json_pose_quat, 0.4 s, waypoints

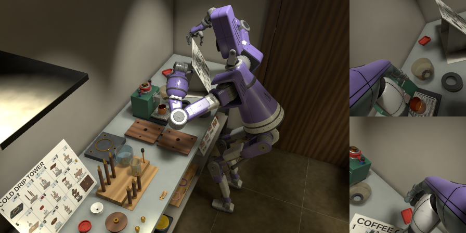R 422 -250 384, 0 0 -100, 99 15 0, 61, tips 15 9 125, 24 84 125, 7 85 126, -10 41 66. L 411 129 258, 0 0 -100, -75 66 0, 96, tips 15 10 124, 24 -101 126, 6 -104 125, -10 -40 66. Base. Camera -199 1558 1313, 30 -71 -64, -92 -39 1
{"right": {"position": [0.422, -0.250, 0.384], "rotation": [0.001, 0.651, 0.759, -0.001], "gripper": 0.061, "thumb": [0.015, 0.009, 0.125], "index": [0.024, 0.084, 0.125], "middle": [0.007, 0.085, 0.126], "ring": [-0.010, 0.041, 0.066]}, "left": {"position": [0.411, 0.129, 0.258], "rotation": [0.001, -0.410, 0.912, -0.001], "gripper": 0.096, "thumb": [0.015, 0.010, 0.124], "index": [0.024, -0.101, 0.126], "middle": [0.006, -0.104, 0.125], "ring": [-0.010, -0.040, 0.066]}, "base": [0.000, 0.000, 0.000]}

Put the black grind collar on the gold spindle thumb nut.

{"right": {"thumb": [0.015, 0.008, 0.125], "index": [0.024, 0.085, 0.125]}, "left": {"index": [0.024, -0.103, 0.125]}, "base": [-0.002, -0.029, 0.000]}
